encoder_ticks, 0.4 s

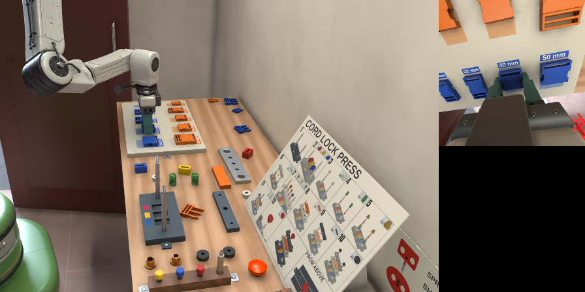R joints 108 54 -134 131 35 -88 53, 574 -140 34, 0 0 -100, -24 -97 0, 44. Torso joints 480. Base. Camera 134 -1402 681, 44 76 -47, 88 -47 6
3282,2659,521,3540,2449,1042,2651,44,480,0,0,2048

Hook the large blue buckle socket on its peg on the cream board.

3281,2656,517,3532,2446,1048,2649,54,480,0,0,2048
